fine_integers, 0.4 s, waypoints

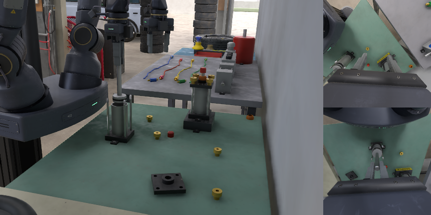R 293 40 271, 0 0 -100, -14 99 0, 14. L 313 316 273, 0 0 -100, 63 77 0, 60. Base. Camera 814 -864 473, -36 88 -33, 92 38 3
29284,4001,27101,-2273,31302,75,1403,31263,31639,27285,10578,29572,5,5971,0,0,0

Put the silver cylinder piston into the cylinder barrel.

29243,3933,23591,-2281,31317,45,0,31185,31615,27320,10577,29570,14,5971,-20,-6,0
